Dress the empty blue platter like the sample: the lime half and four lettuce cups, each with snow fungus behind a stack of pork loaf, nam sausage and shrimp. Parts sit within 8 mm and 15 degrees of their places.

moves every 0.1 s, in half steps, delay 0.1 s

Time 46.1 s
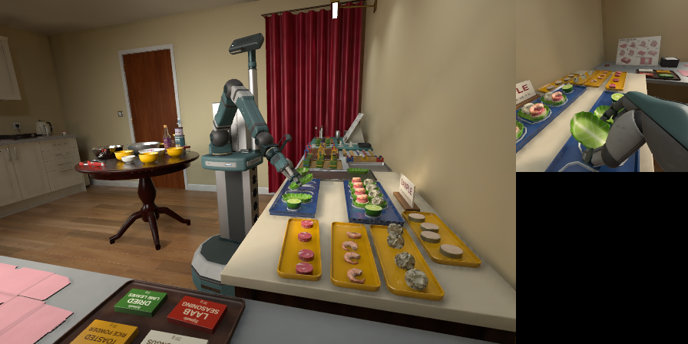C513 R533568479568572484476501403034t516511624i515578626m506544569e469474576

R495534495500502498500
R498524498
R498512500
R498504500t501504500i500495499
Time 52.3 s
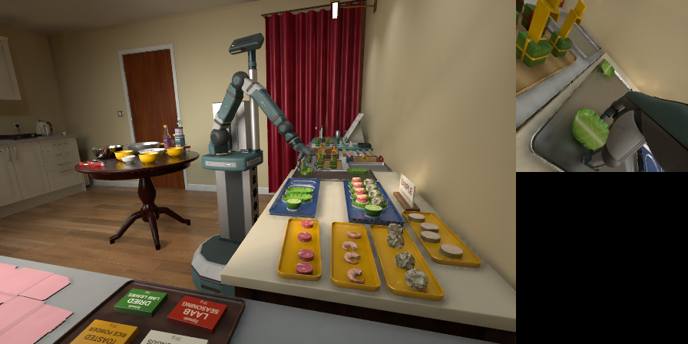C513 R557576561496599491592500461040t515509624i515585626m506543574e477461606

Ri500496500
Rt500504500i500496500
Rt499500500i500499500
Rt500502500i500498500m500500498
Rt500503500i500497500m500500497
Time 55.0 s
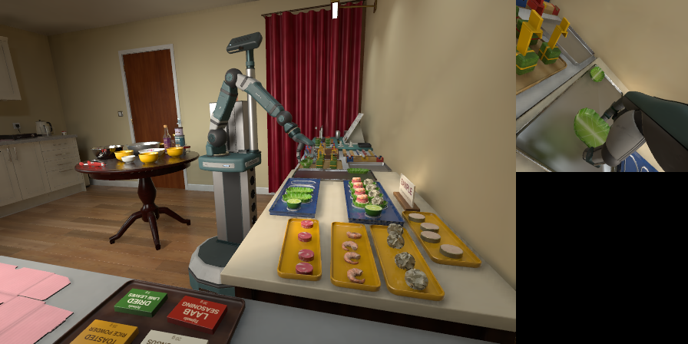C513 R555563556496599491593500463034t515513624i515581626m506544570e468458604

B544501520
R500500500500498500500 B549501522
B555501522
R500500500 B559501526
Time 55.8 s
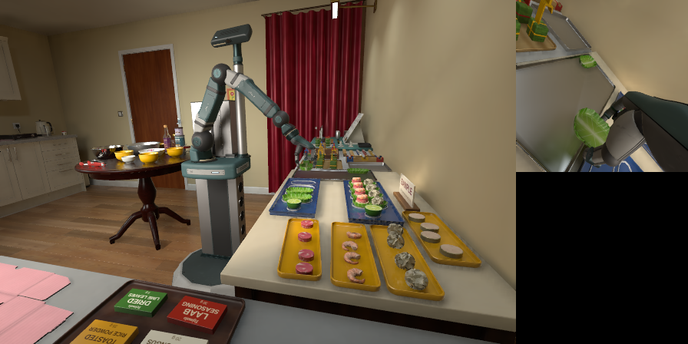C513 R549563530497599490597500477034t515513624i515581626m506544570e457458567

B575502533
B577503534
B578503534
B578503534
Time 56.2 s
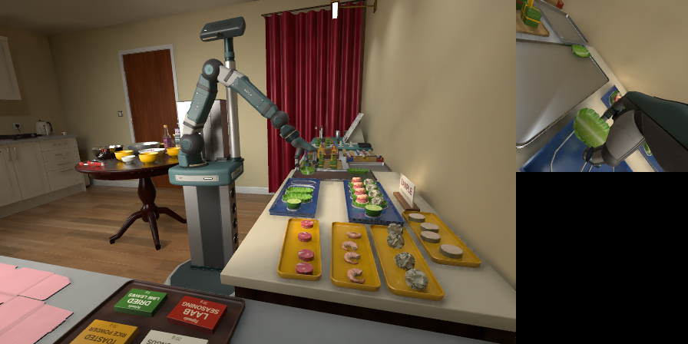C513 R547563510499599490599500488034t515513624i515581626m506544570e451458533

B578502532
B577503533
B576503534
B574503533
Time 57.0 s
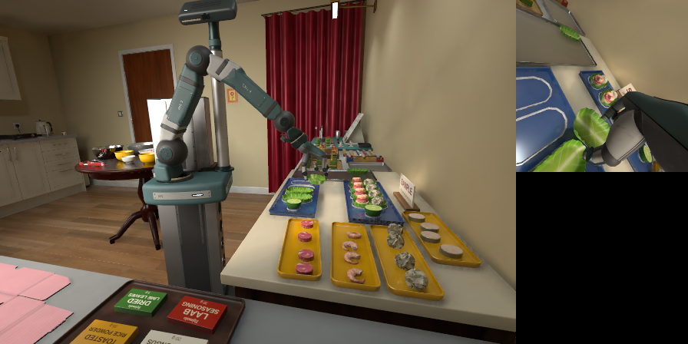C513 R548563476500599490600500505034t515513624i515581626m506544570e449458485

B557502524
B552501522
R500498500 B546501519
B541501518
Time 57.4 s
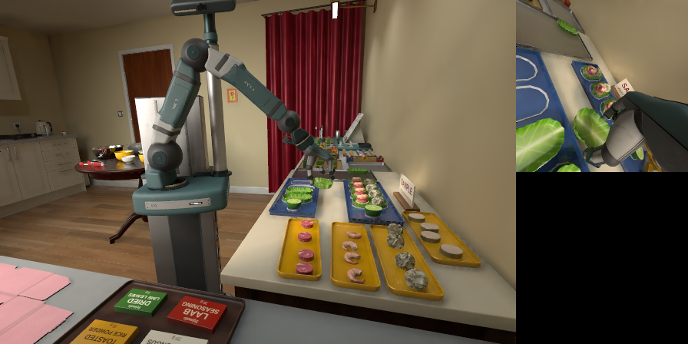C513 R551563462501599490599500512034t515513624i515581626m506544570e451458464

B535501516
R500500500 B529501512
B522501508
B516500506
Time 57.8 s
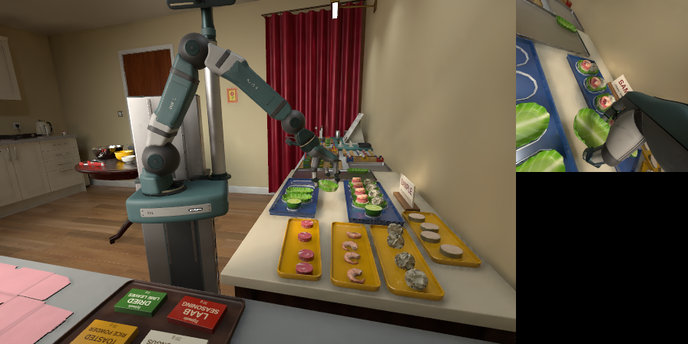C513 R552563455501599490599500516034t515513624i515581626m506544570e453458451

B509500504
B504500505
B503500514
B506501530
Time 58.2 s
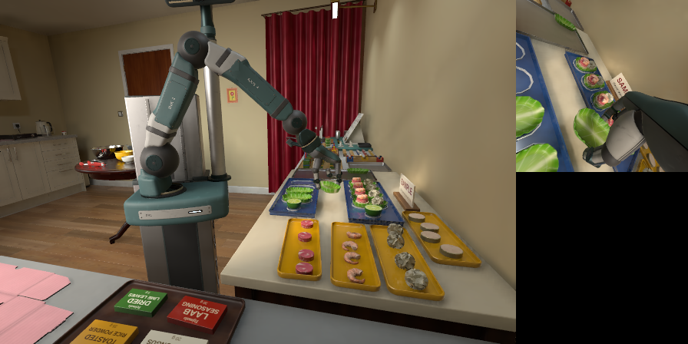C513 R553563452502599490599500517034t515513624i515581626m506544570e454458447

B511501546
R500500500 B514501558
B516501565
R498500502 B518502572
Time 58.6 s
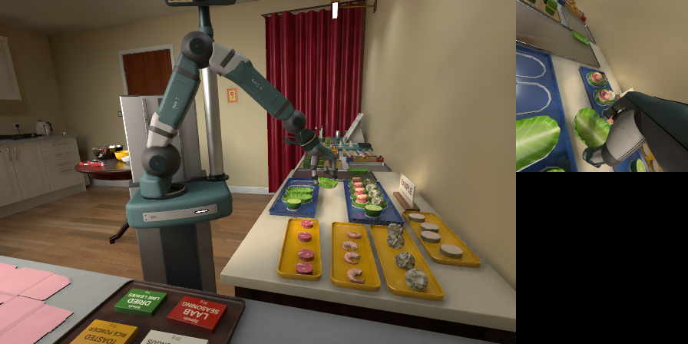C513 R554563467503599490595500531034t515513624i515581626m506544570e456458447

B519502575
B518502572
B516501565
B514501557
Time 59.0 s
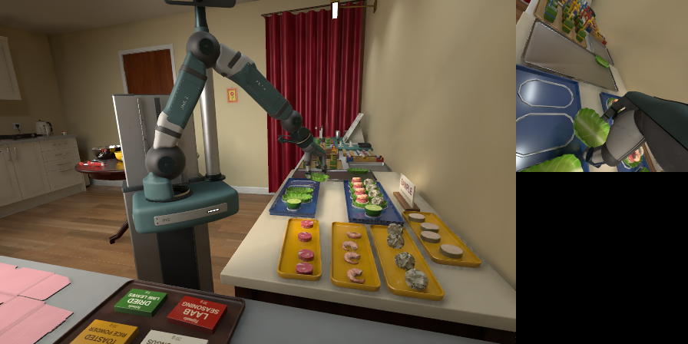C513 R551563488505599491587500550034t515513624i515581626m506544570e459458448

B511501545
R500500500 B507501531
R500500500 B503501515
R502500498
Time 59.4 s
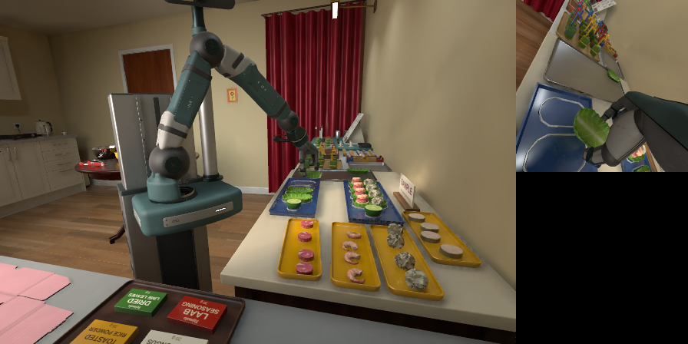C513 R548563499506599492580500559034t515513624i515581626m506544570e461458449

hold
hold
hold
R496500499495494497500 B500500500
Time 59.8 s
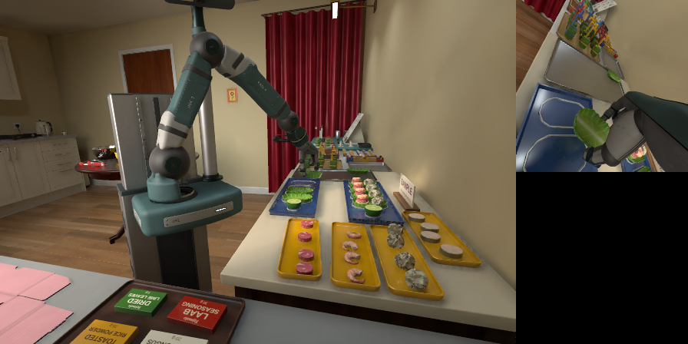C513 R548563499506599491580500559034t515513624i515581626m506544570e462458449

R492502499493486493500
R488502500488478490500
R486504500486474488500
R484504498484472486500
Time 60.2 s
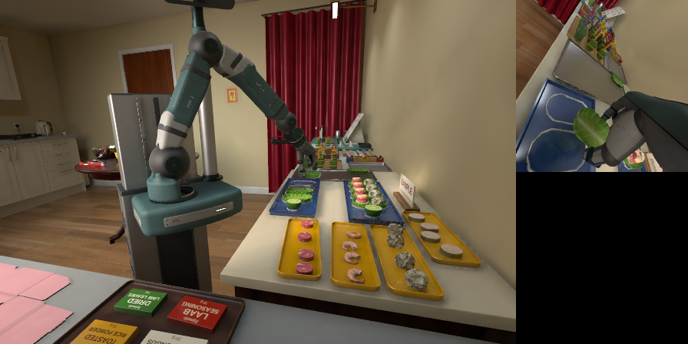C513 R546564498513598487573500568034t515513624i515581626m506544570e461457449

R481506497484470484500
R479506497485470482500
R479506497485470480500
R479506497487472480500
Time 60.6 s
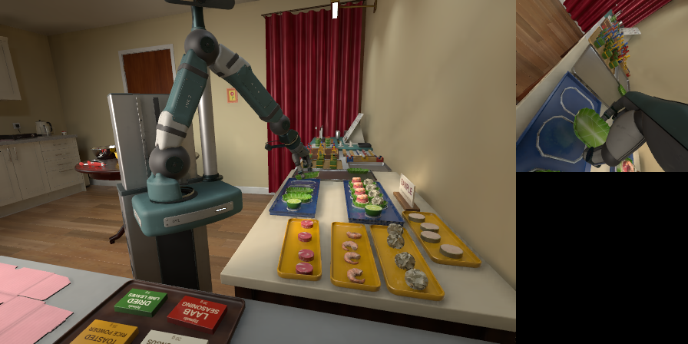C513 R543565497528594480558500582034t515513624i515581626m506544570e458456448

R477508497487472478500
R477508497489474477500
R479508495489476477500
R481510495491480479500
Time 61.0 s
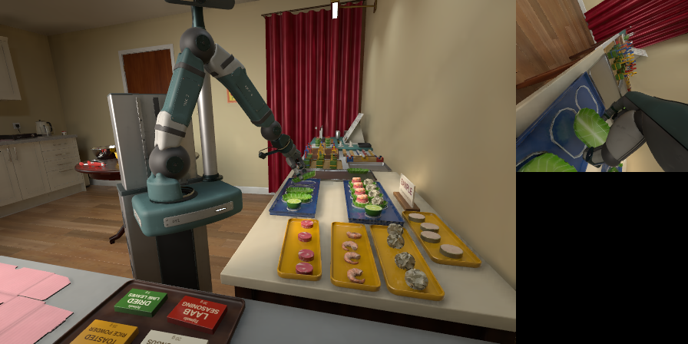C513 R540566497546586479541500591034t515513624i515581626m506544570e455455448

R483516496493484483500
R490528497496490488500
R496538499
R500536500
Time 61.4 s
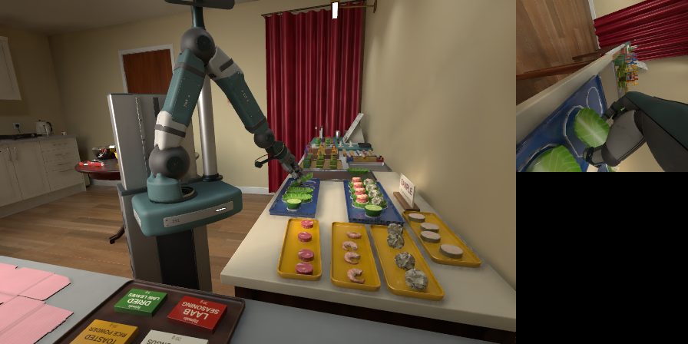C513 R537570496557580481532500595034t515513624i515581626m506544570e455455448

R500526500t501504500i500497500
R500514500
hold
hold
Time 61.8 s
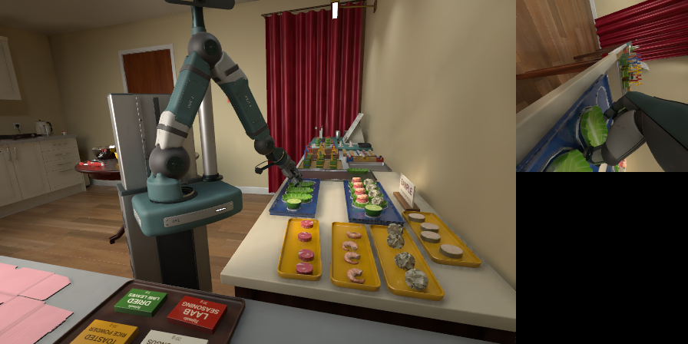C513 R538575496557580481532500595033t516514625i515581626m506544570e460457451

hold
R498498500t500501500i500498500
R500496500t500499500i500499500
Rt500498500i500502500
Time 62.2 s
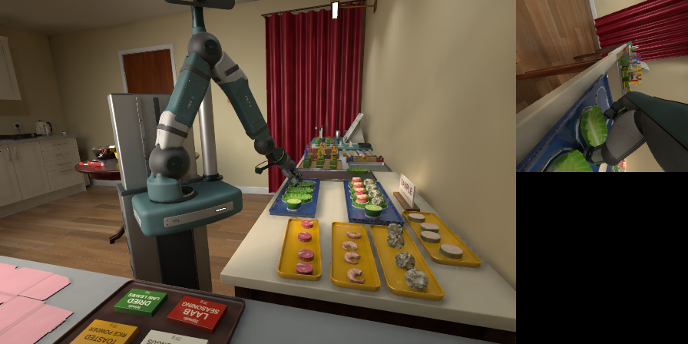C513 R537575496557580481532500595033t516514625i515581626m506544570e460457451

R500494500500500498500t500496500i500505500
R500484500
R498468500
R498454498t500498500i500501500m500500501
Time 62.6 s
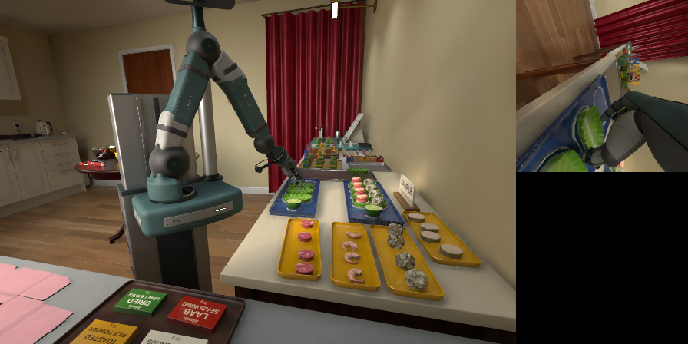C513 R538572496558579481531500595039t516511625i515585626m506544570e458457450

R500450500m500500502
R500464500i500499500m500500503
Rm500500503
Rt499499500
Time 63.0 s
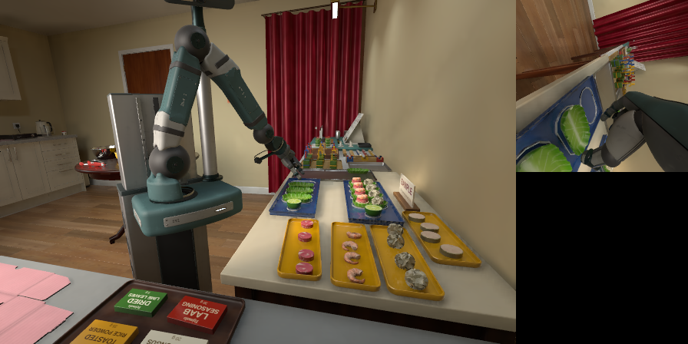C513 R537564496558579481531500595040t516509625i515585626m506543572e452454446

Rm500500502
R500500500500500500500
B496500507
B489500520
B481499537
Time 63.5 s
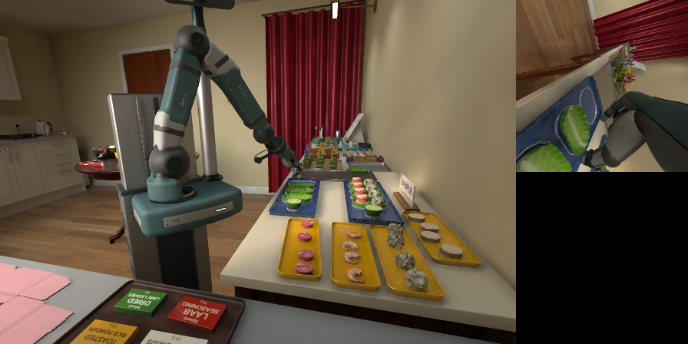C513 R537564497558579481531500595041t515508625i515585626m506543574e452454446

B474499552
R498500502 B468498564
B464497572
B461497578
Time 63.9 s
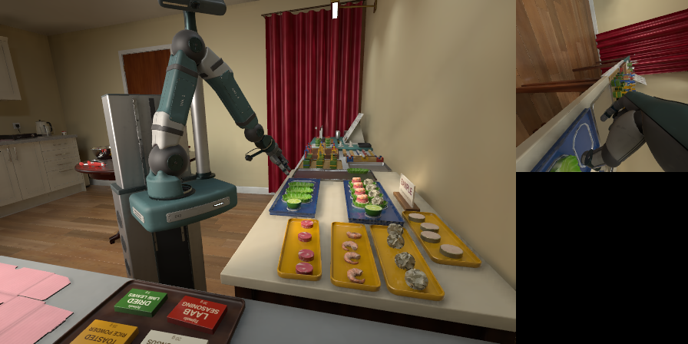C513 R524564518560579489519500598041t515508625i515585626m506543574e445454458

B459497579
B459497579
B461497576
B465497568
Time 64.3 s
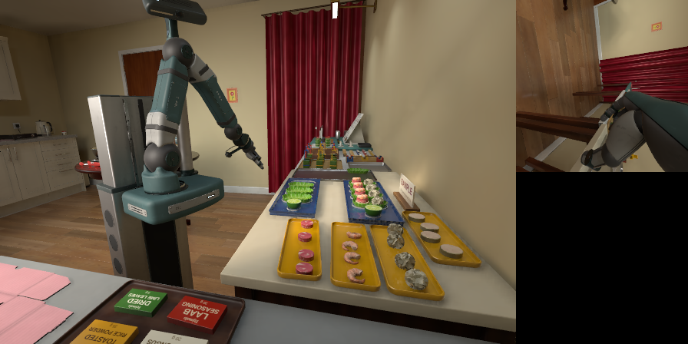C513 R495564552561579502497500600041t515508625i515585626m506543574e432454475

B470498558
B477498544
B484499530
R502500498 B492499515
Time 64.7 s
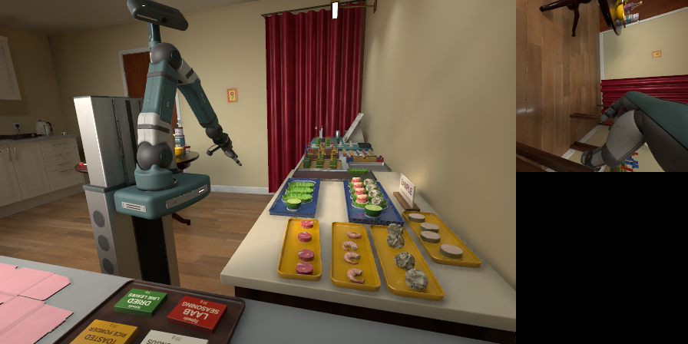C513 R468564572560579512480500598041t515508625i515585626m506543574e419454486

B502499510
B515499520
B529500539
B540501558
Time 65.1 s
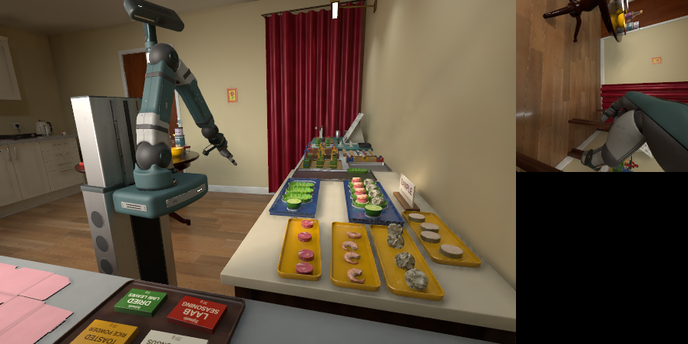C513 R463564575559579515476500597041t515508625i515585626m506543574e418454487

R500500500 B546502567
B547502569
B544502563
B535501552
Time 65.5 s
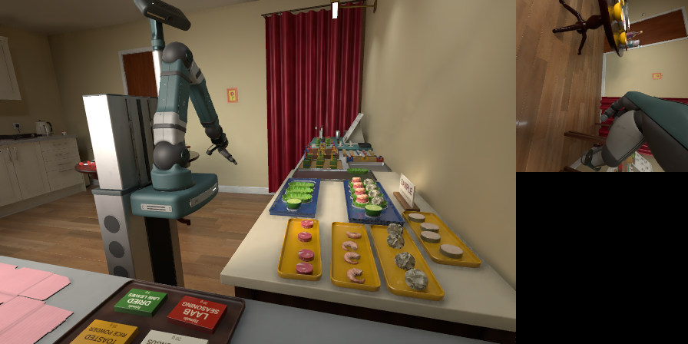C513 R461564580556579525460500592041t515508625i515585626m506543574e432454485

B523500534
hold
R500498500
hold
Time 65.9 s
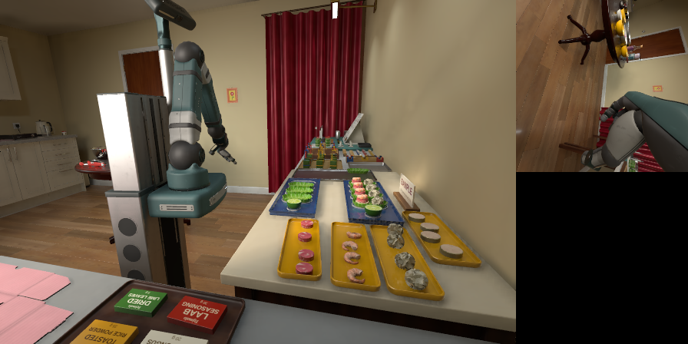C513 R459564582553579530450500587041t515508625i515585626m506543574e440454485

hold
hold
hold
hold
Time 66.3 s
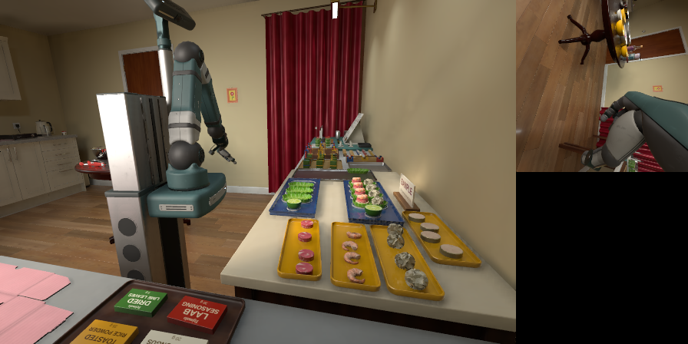C513 R460564582553579530451500587041t515508625i515585626m506543574e439454485

hold
R521498495500506500500t500495500i500505500
R547496491500512500500
R577492487500518500500
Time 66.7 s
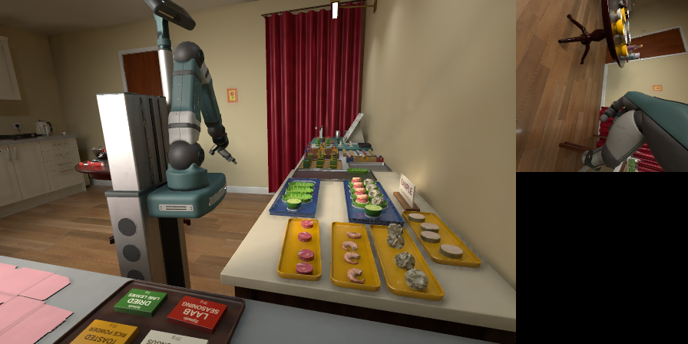C513 R461564582553579529452500588042t515508625i515586626m506543574e440454485

R594492482500522500500
R606490478500524498500
R612490478500524498500
R614490479500524498500
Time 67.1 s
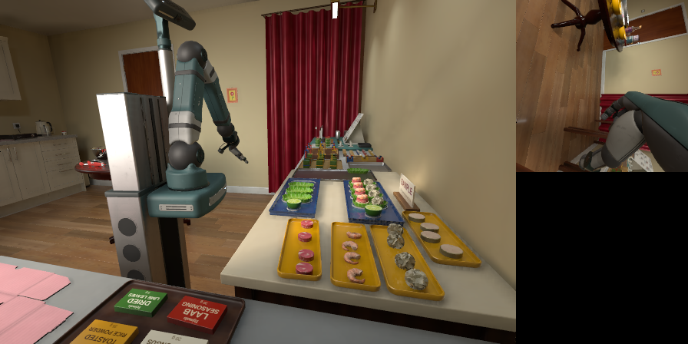C513 R478562579557579522465500594048t515504625i515590626m506543574e443454484

R616492479500524498500
R616494477500524498500
R616494477500524500500
R618494477500524500500
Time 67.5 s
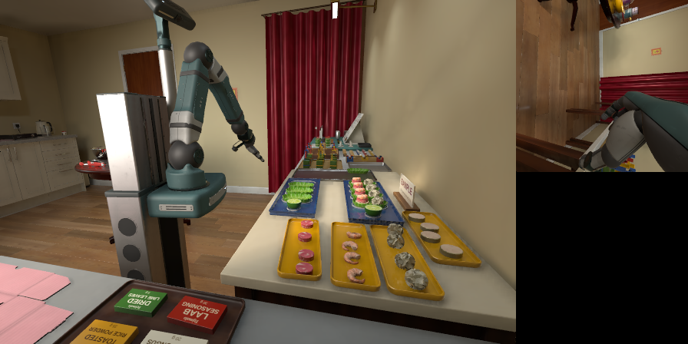C513 R501561575560579512481500598048t515504625i515590626m506543574e448455485

R618496477500522498500
R618498475502522498500
R616500475500520498500
R616500475500520498500
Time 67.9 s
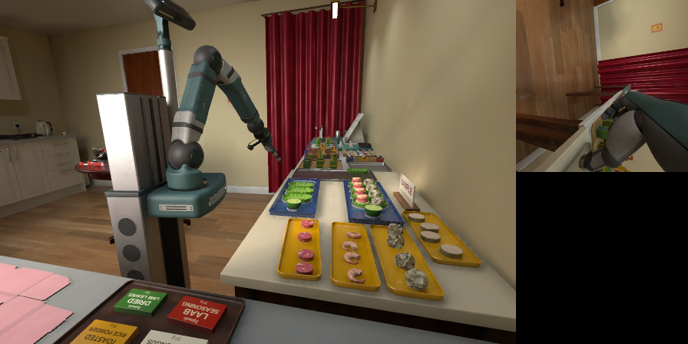C513 R524560570561579502497500600048t515504625i515590626m506543574e456457488

R616502477500518498500
R616502477500518498500
R616504477500518498500
R614506475500516498500
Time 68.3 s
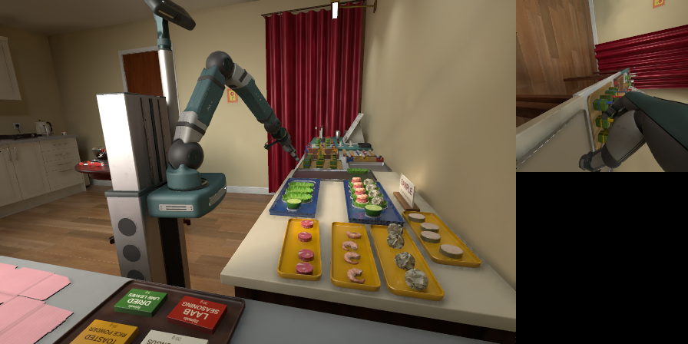C513 R547560566561579494510500599048t515504625i515590626m506543574e466462491

R614508475500516498500
R614508477502516498500
R614508477502514498500
R612510478500514498500
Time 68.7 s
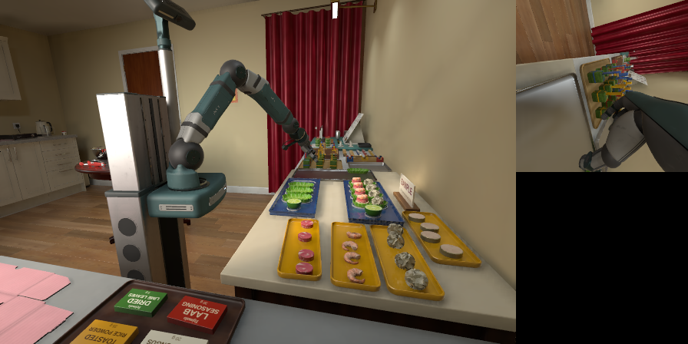C513 R570562561560579487521500598048t515504625i515590626m506543574e478469494

R612512476500512498500
R612512478500512498500
R610512478500512498500
R606514478500510498500
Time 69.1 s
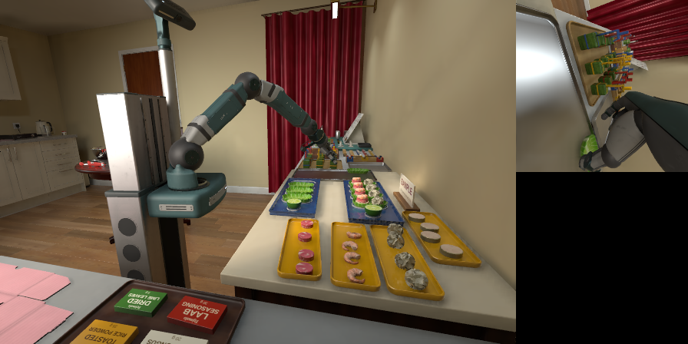C513 R593564557559578481530500595048t515504625i515590626m506543574e490480496

R598518480500510498500
R579522486
R555524490502506498500
R530516496
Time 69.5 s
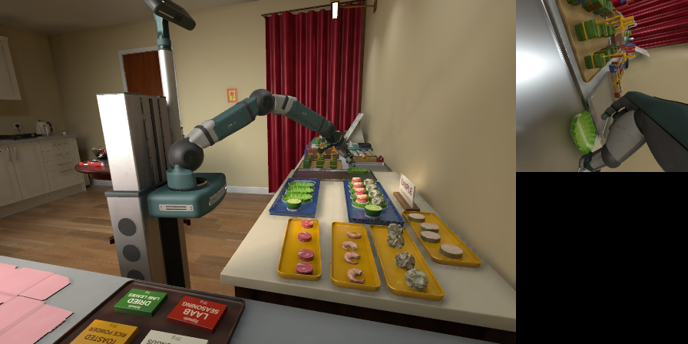C513 R613568553558578477537501593048t515504625i515590626m506543574e501495497

hold
hold
hold
hold
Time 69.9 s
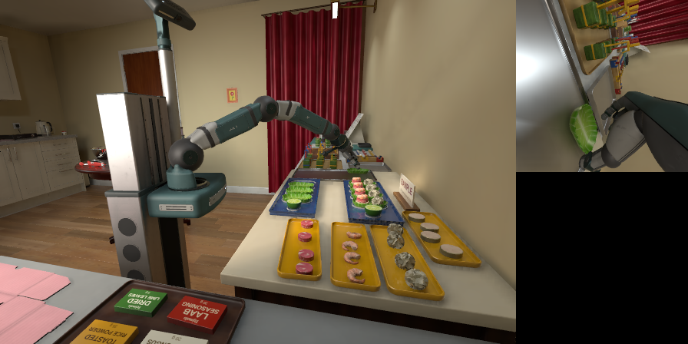C513 R617570552558578477538499593048t515504625i515590626m506543574e504500497

R500512500t500499500i500502500
R500522500t500506500i500495500m500500499
R497526496t500501500i500499500m500501500
R495520491t501509500i501492500m500500499
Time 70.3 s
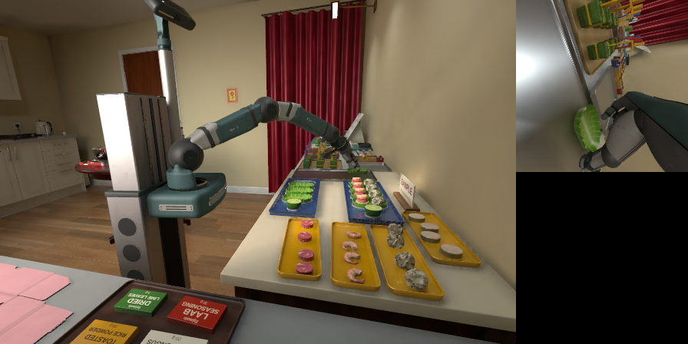C513 R617573552558578477538500593045t515506625i515588626m506543574e504501497

R491516483t500498500i500501500m500500501
R491512479498502500500t500498500
R493506483
R497502490
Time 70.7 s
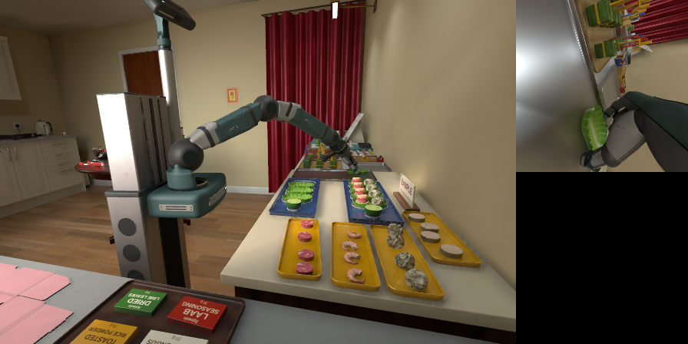C513 R615576549558578476539500592045t515506625i515587626m506544575e504499496

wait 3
Rt500503500i500498500
hold
hold
Rt500503500i500498500
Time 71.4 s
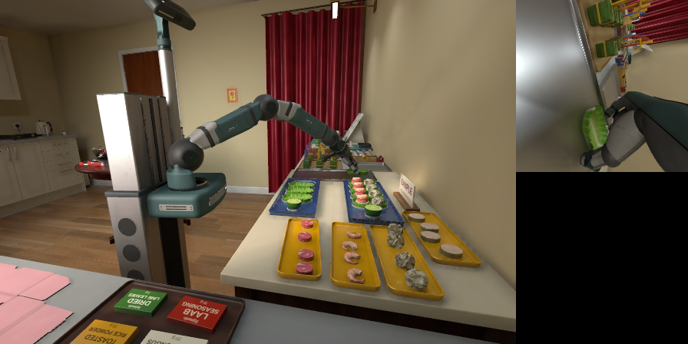C513 R615576548558578475539500592041t515509625i515586626m506544575e504499496

Rt500503500i500498500
Ri500498500
Rt500503500i500497500
Rt500503500
Ri500497500
Rt500503500i500497500
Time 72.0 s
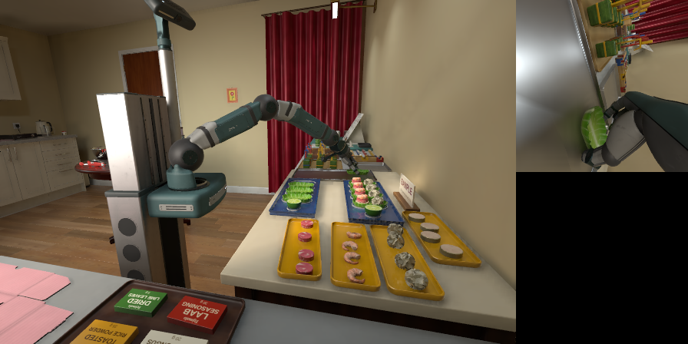C513 R615576548558578475539500592037t515511625i515583626m506544575e504499496

Rt500503500i500496500
Rt500499500i500500499
Rt500501500i500498500m500500498
Rm500500497
Rt500504500i500497500
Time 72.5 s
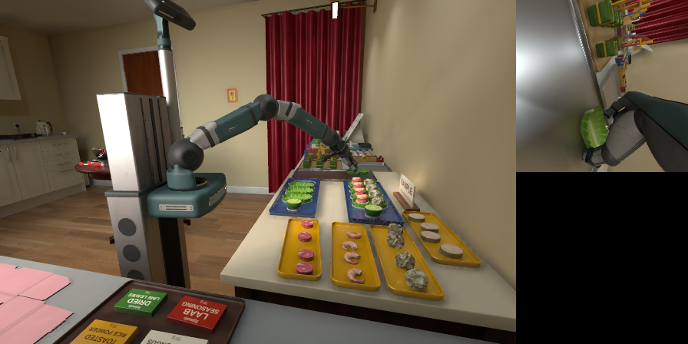C513 R615576548558578475539500592036t515512625i515581626m506544574e504499496

Rm500500497
Rm500500497
Ri500497500
hold
R500490498
R500476498
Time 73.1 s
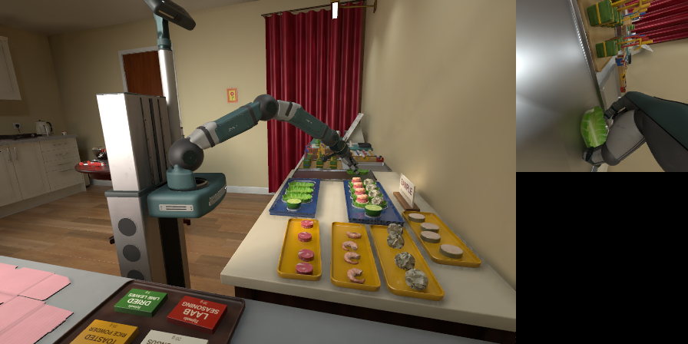C513 R615576548558578475539500592034t515513625i515581626m506544569e504499496

R500472500
hold
R500496500
hold
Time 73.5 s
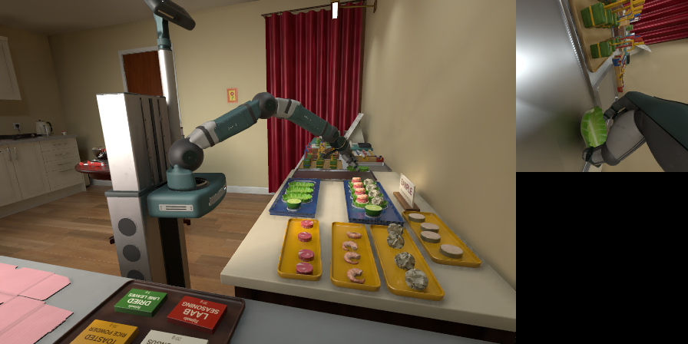C513 R615572548558578475539500592034t515513625i515580626m506544569e503497496

hold
R483490492
R463478483500498498500
R437470471499498496500
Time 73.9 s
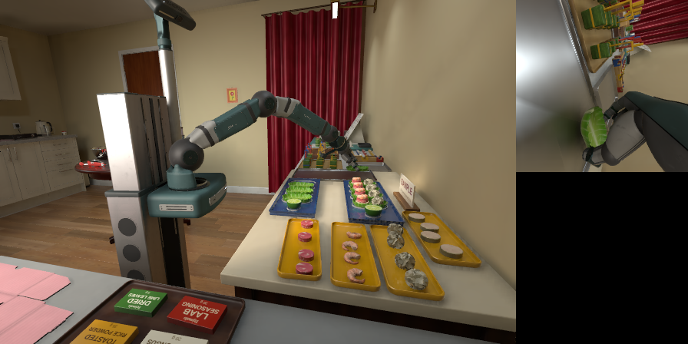C513 R613571547558578475539500592034t515513625i515580626m506544569e502495495

R418472463499496496500
R407478457497496496500
R400480452497496496500
R398484450497496494500
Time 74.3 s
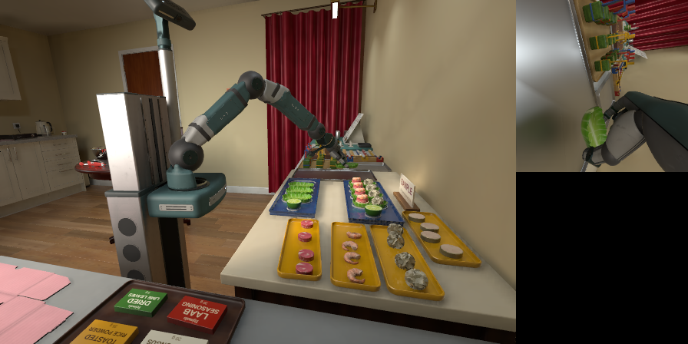C513 R594565539562575476536500593034t515513625i515580626m506544569e488475489

R398486450497496494500
R398490450497496496500
R398494450497496496500
R398498450497496496500
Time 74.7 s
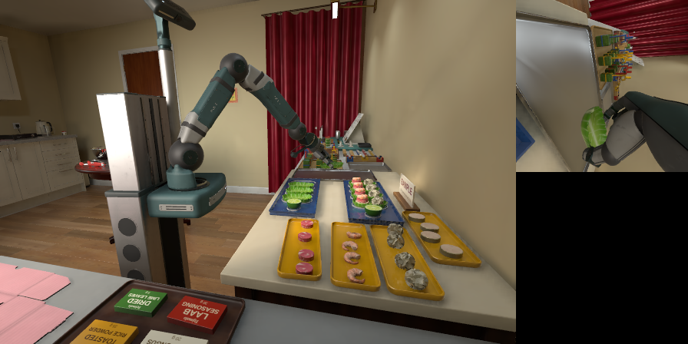C513 R576562530566572477533499594034t515513625i515580626m506544569e478465483

R400504450497496494500
R402510452497496494500
R409516455497496496500
R422526463498496498500
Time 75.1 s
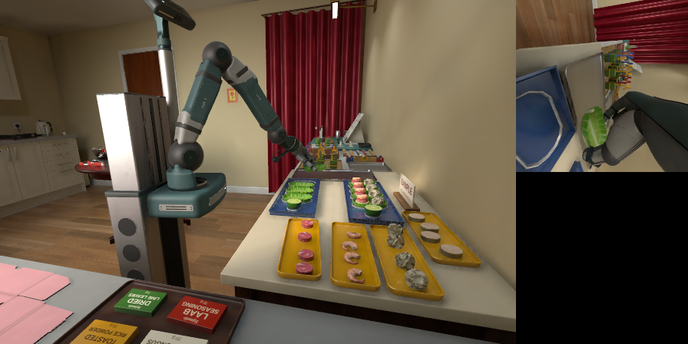C513 R555563520570568479530499595034t515513625i515580626m506544569e465457477

R437534471498498498500
R459540480498498498500
R476540485
R489536494
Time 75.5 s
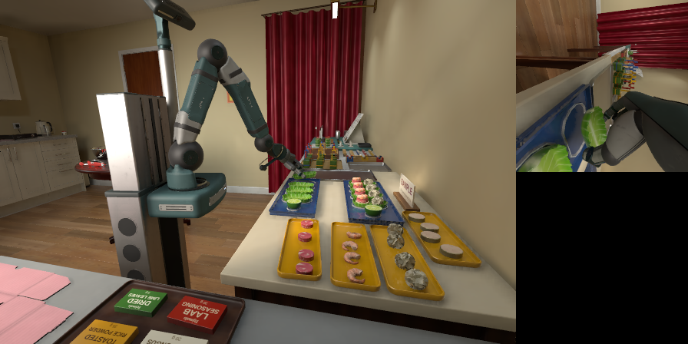C513 R544570515571567479528500596034t515513625i515580626m506544569e461456475

R495526497500500500500
R500514500
hold
R500500500
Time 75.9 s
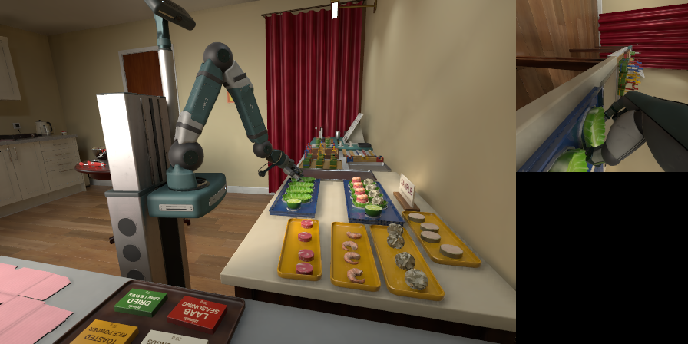C513 R543575514571567479528500596034t515513625i515580626m506544569e466458478

Rt500504499
Rt500503500
R500498500t500501500i500499500
R500496500t500498500i500501500
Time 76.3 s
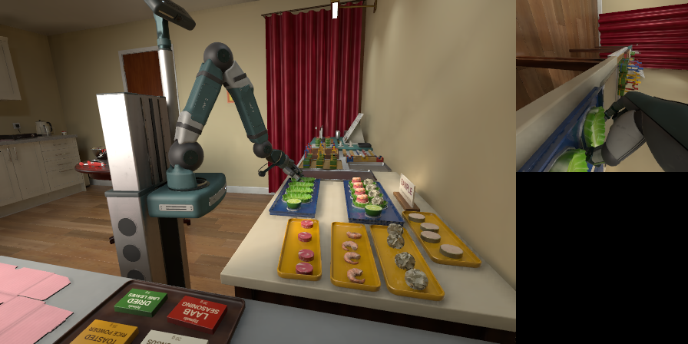C513 R543575514571567479528500596034t515513625i515580626m506544569e466458478

R500496500t500496500i500503500
R500496500t500496500i500504500
R500490500
R500482500
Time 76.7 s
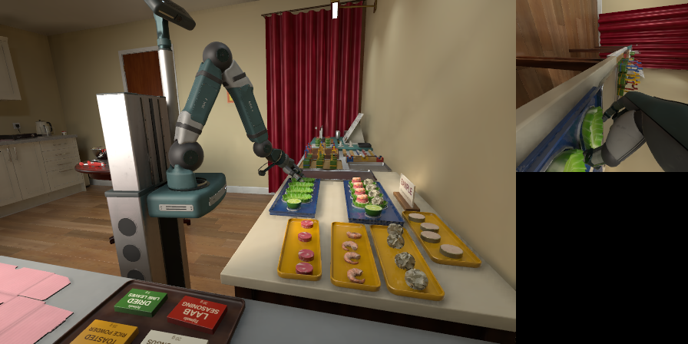C513 R543574514571567479528500596039t515510625i515584626m506544569e465457477

R500476500i500501500m500500502
R500476500m500500503
R500486498m500500504
R500494500
